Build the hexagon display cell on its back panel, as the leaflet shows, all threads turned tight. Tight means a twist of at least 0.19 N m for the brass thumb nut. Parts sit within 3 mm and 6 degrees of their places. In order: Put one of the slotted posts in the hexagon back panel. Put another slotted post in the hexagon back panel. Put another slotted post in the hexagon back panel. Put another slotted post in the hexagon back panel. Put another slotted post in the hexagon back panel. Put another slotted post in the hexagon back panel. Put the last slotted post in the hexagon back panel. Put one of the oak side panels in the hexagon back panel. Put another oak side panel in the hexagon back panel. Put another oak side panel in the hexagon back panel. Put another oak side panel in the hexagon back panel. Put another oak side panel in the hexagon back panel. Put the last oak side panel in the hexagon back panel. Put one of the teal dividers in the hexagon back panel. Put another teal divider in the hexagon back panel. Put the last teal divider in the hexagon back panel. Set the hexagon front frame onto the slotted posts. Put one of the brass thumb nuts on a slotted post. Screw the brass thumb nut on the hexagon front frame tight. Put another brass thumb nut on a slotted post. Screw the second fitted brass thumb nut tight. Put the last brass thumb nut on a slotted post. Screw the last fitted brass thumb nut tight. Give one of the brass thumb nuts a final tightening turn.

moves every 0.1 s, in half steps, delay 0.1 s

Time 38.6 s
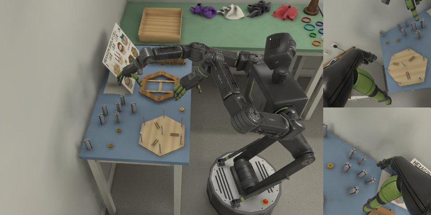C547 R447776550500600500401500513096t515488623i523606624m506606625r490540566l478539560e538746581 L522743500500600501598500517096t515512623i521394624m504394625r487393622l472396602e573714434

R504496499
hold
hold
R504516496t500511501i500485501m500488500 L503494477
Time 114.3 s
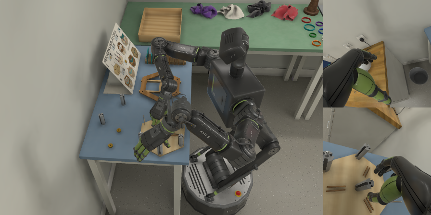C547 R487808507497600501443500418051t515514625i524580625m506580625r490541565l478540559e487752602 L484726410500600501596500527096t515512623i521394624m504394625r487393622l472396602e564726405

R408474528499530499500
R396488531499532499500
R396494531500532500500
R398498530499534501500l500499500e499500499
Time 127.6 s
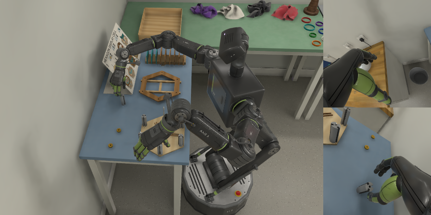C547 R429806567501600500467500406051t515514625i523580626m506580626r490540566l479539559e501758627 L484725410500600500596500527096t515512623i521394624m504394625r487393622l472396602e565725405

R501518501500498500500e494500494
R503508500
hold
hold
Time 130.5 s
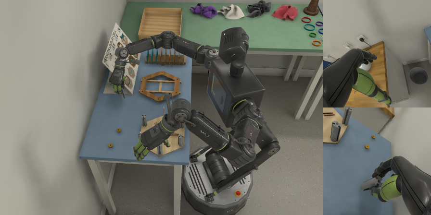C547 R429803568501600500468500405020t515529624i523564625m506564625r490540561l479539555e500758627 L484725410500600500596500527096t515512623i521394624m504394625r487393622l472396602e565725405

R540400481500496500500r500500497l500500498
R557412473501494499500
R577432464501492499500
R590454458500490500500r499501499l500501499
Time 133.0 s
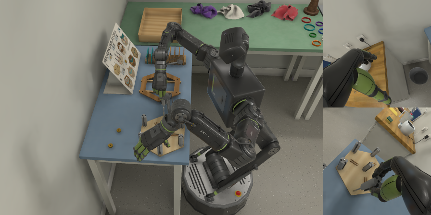C547 R493786537501600499493499400020t515529624i523564625m506564625r490543556l478541551e508748635 L484725410500600500596500527096t515512623i521394624m504394625r487393622l472396602e564725405

R503508500
R501508501497500503500
R501510501
R501510501497498500500
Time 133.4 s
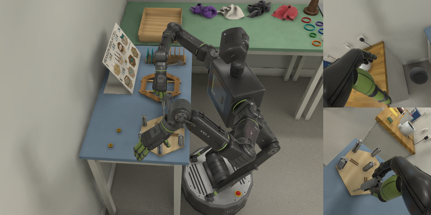C547 R493789537499600498493498400020t515529624i523564625m506564625r490543556l478541551e509749635 L484725410500600500596500527096t515512623i521394624m504394625r487393622l472396602e564725405

R501506501497498500500
R501506501
R501508501
R501508501
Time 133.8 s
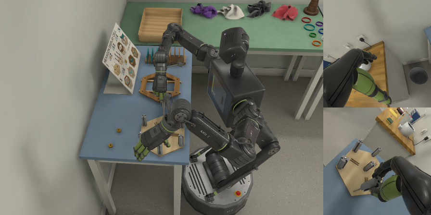C547 R493791537500600497494497400020t515529624i523564625m506564625r490543556l478541551e509750636 L484725410500600500596500527096t515512623i521394624m504394625r487393622l472396602e564725405

R503508500
R503508500
R501508501
R501506501
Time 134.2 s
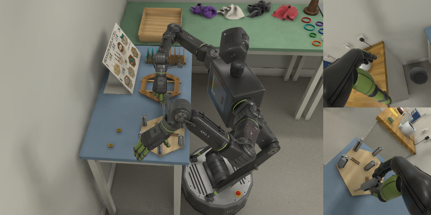C547 R493793537500600496494496400020t515529624i523564625m506564625r490543556l478541551e509751636 L484725410500600500596500527096t515512623i521394624m504394625r487393622l472396602e564725405

hold
hold
R503500500
R503510500
R504524501
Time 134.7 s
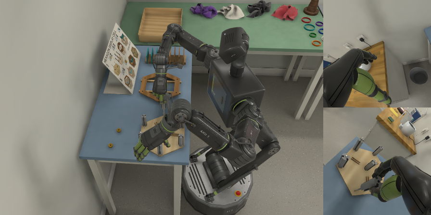C547 R492794537500600496494496400020t515529624i523564625m506564625r490543556l478541551e509751636 L484725410500600500596500527096t515512623i521394624m504394625r487393622l472396602e564725405

R504538501
R501548501500502503500
R501556501
R501556501500500500500
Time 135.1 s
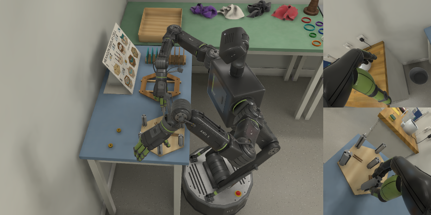C547 R493802537499600497494497400020t515529624i523564625m506564625r490543556l478541551e510754637 L484725410500600500596500527096t515512623i521394624m504394625r487393622l472396602e564725405

R501550501e497512500
R503542500e497510497
R503528500e497504500
R501518501e499504499
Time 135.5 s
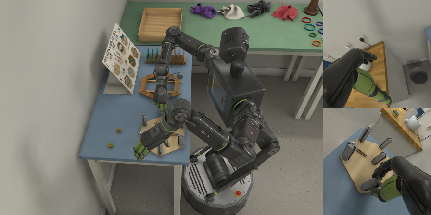C547 R493815537499600497494497400020t515529624i523564625m506564625r490543556l478541551e509758636 L484726410500600500596500527096t515512623i521394624m504394625r487393622l472396602e564725405

R501508501
hold
hold
Rt500508498i500495498m500494498
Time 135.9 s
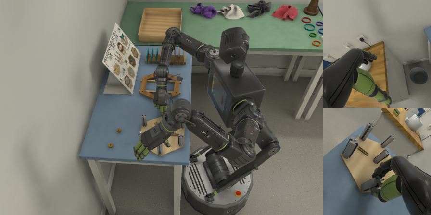C547 R493816537499600497494497400020t515529624i523564625m506564625r490543556l478541551e509758636 L484725410500600500596500527096t515512623i521394624m504394625r487393622l472396602e564725405

Rt500503499i500498499m500498499
Rt500499500i500501500m500501500
Rt500497500i499504500m500503500
Rt500495500i500506500m500505500
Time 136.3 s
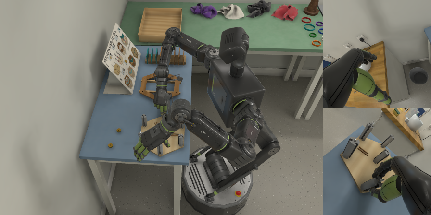C547 R493816537499600497494497400023t515527624i524565625m507565625r490543556l478541551e509758636 L484725410500600500596500527096t515512623i521394624m504394625r487393622l472396602e564725405

Rt500488500i500512500m500513500r500498503l500500503
Rt500492500m500511500r500498506l500499503
Ri500506500m500506500r500499504l501498506
Rr500500502
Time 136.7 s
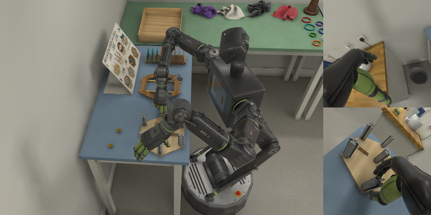C547 R493816537499600497494497400044t514517624i523576625m507577625r490541560l478541554e509758636 L484725410500600500596500527096t515512623i521394624m504394625r487393622l472396602e564725405

Rr500500502l500500503
R503496500l500500502
R503486500r500500502
R501472501r500500502
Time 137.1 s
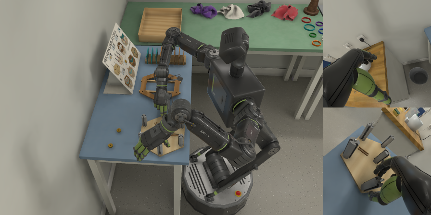C547 R493816537499600497494497400045t514517624i523577625m507577625r490541563l478540558e509758636 L484725410500600500596500527096t515512623i521394624m504394625r487393622l472396602e564725405

R501464501r500500502l500500501
R501460501r500500502
R501464501
R503472500r500499501
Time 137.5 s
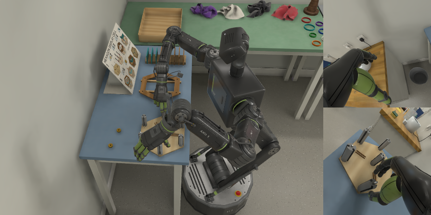C547 R493809537499600497494497400045t514517624i523577625m507577625r490541565l478539559e509756637 L484725410500600500596500527096t515512623i521394624m504394625r487393622l472396602e564725405

R503484500
hold
hold
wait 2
R500486517500506500500t501505500i500495500m500494500
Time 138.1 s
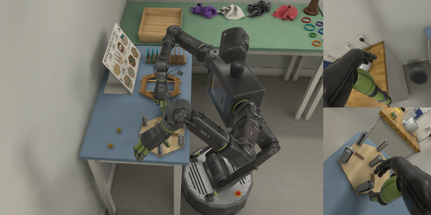C547 R493806537499600497494497400045t514517624i523577625m507577625r490540566l478540559e510755637 L484725410500600500596500527096t515512623i521394624m504394625r487393622l472396602e564725405

R499476537500512500500t501512500i500489500m500488500
R500476561500520500500i500489500m500488500
R499482582499526499500t500510500i500490500m500494499
R498488599500532497500t500502500i500496500m500496499
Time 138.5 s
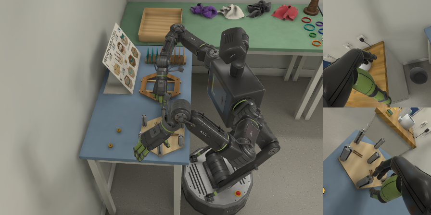C547 R492802544499600497485497401026t515526624i524568625m507566626r490540566l478540559e517755642 L484725410500600500596500527096t515512623i521394624m504394625r487393622l472396602e564725405

R498494607501536499500t500502500i500497500m500497500
R498496610501538499500t500499500i500499500m499500500
R497498612501538499500t500504499i500497499m500499499r500500499l501500499
R498498610501536499500t500501500i500499500m500499500r500500501l501500500e610516519
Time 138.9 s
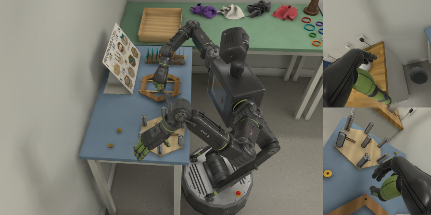C547 R491801567499600497460496409018t515530624i524562625m506563625r490540566l478540559e542757654 L484725411500600500596500527096t515512623i521394624m504394625r487393622l472396602e564725405

R497500609500536497500t500505499i500498500m500496500r500500499l500500499e600520509
R497498609501536499500t501509498i499496499m500495499r500500497l500500497e590520501
R498498610501538499500t499500500i500499500m500501500r499500500l500500501e586514497
R498500610503538497500t499497502i500502501r500500502l500500501e575510494
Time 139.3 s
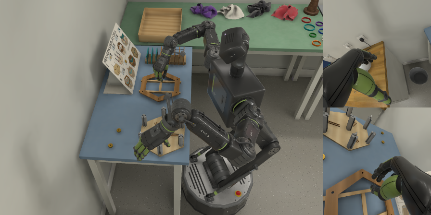C547 R490801591499600497436497423009t516535623i523560625m506559624r490540564l479540558e565761657 L484725411500600500596500527096t515512623i521394624m504394625r487393622l472396602e564725405

R497498609503536497500t499495502m500503501r500500502e560508492
R495496610501536499500l500500501e550504491
R495498610501538499500e541504491
R497498609501538499500e537502492
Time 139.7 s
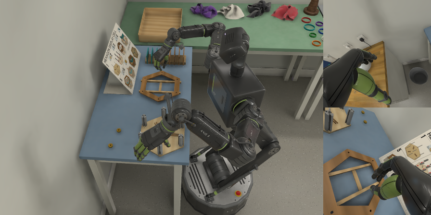C547 R489801616500600497417499444015t515532625i523561626m506562625r490540566l478539559e579763655 L484725410500600500596500527096t515512623i521394624m504394625r487393622l472396602e564726405

R497500609503536500500e524498493
R497498609503536500500e520500495
R497496609501538499500e509496497
R495500610501538499500e500496500
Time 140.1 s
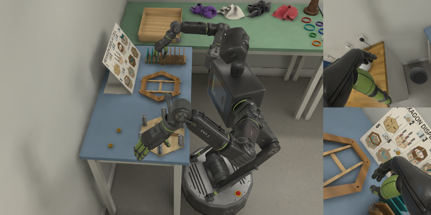C547 R488801640500600498405499470015t515532624i523561626m506562625r490540566l478539560e585763654 L485725411500600500596500527096t515512623i521394624m504394625r487393622l472396602e564725405

R495502607503536500500e496496501
R496506599503534500500e496498501
R497512586503530500500
R498526561503522500500
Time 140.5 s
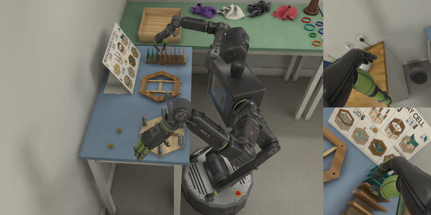C547 R487802664500600498400500497015t515532624i523561626m506562625r490540566l478539560e585763654 L485725411500600500596500527096t515512623i521394624m504394625r487393622l472396602e564725405

R499536534503512500500
R501534513
R500526500
R500514497
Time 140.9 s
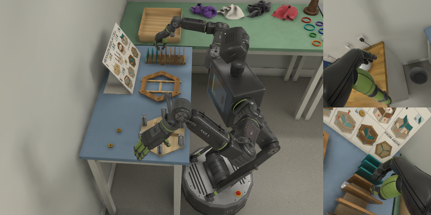C547 R487809673501600500400501507015t515532624i523561626m506562625r490540566l478539560e584763654 L484725411500600500596500527096t515512623i521394624m504394625r487393622l472396602e564725405

hold
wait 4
R500498497
hold
hold
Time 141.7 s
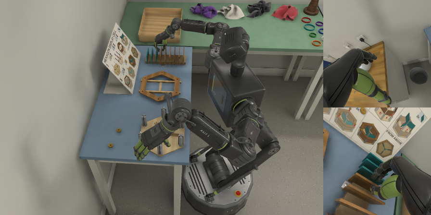C547 R487811673500600500400501507015t515532624i523561626m506562625r490540566l478539560e584763654 L484725411500600500596500527096t515512623i521394624m504394625r487393622l472396602e564725405

hold
R501496499
R503496497
R503506497
R501514499
R501516499
R501512499
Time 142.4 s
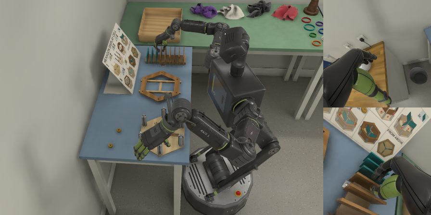C547 R487813673501600500400501507015t515532624i523561626m506562625r490540566l478539560e584763654 L485725411500600500596500527096t515512623i521394624m504394625r487393622l472396602e564725405

R501506499
hold
hold
hold
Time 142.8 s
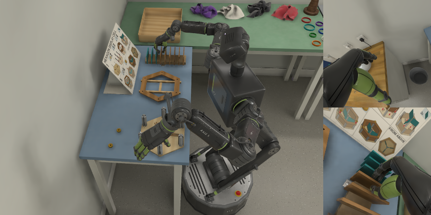C547 R487815673501600500400501507015t515532624i523561626m506562625r490540566l478539560e584764654 L484725411500600500596500527096t515512623i521394624m504394625r487393622l472396602e564725405

R501496499500502500500t500506500i500494500m500496500
hold
R501496499t500506500i500493499m500495500
Rt500505499i500493499m500495500
Rt500500499i500499499m500495500
